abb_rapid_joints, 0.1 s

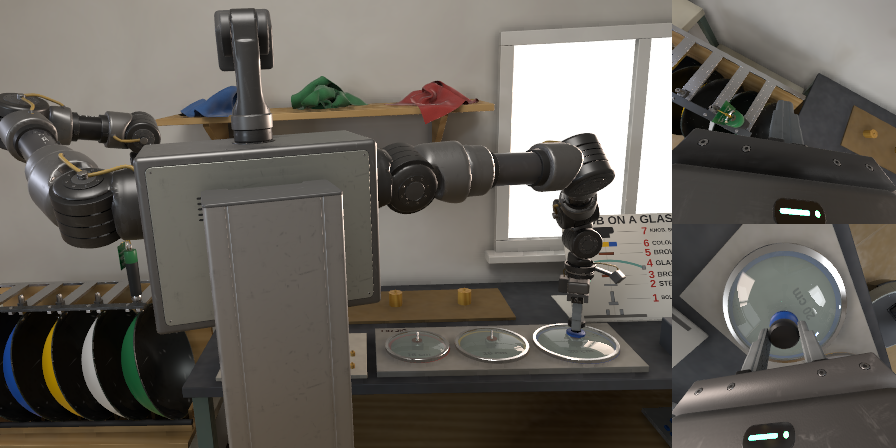R joints 15 91 -57 70 -50 14 24, 241 -769 879, 0 -1 -100, -78 63 0, 39. L joints 112 30 -107 113 -71 -29 -8, 632 201 1168, 70 1 -71, 1 -100 0, 0. Torso joints 827. Base. Camera -861 87 1497, 94 -22 -26, -24 -97 -5
T_ROB_R: MoveAbsJ [15.1,91.1,-56.6,70.3,-50.5,13.6,23.6], vmax, fine, tool0;
T_ROB_R: g_MoveTo 38.6;
T_ROB_L: MoveAbsJ [112.1,29.9,-107.1,113.4,-71.4,-29.1,-8.1], vmax, fine, tool0;
T_ROB_L: g_MoveTo 0.0;
Set_torso [826.6];
Set_base [0.0,0.0,0.0];

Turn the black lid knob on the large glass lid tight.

T_ROB_R: MoveAbsJ [15.4,90.9,-56.7,69.9,-51.0,14.0,52.7], vmax, fine, tool0;
T_ROB_R: g_MoveTo 0.0;
T_ROB_L: g_MoveTo 0.4;
